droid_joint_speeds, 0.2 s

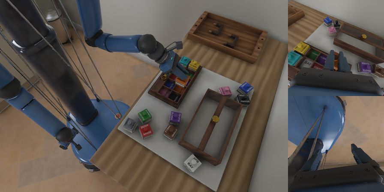R joints 0 -28 69 0 -59 172, 59 -216 539, -30 0 -95, 14 -99 -4, 94. L joints 4 -17 131 -14 -64 -164, 479 290 952, 74 26 -62, 34 -94 0, 16. Torso joints 689. Base. Camera 617 -212 1568, -31 42 -85, 82 58 -1

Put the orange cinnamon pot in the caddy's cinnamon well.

[-0.01, 0.00, 0.00, 0.00, 0.00, 0.01, 0.00, -0.01, -0.04, -0.22, -0.04, 0.22, 0.07, 1.00, 0.000, 0.000, 0.000, 0.00]
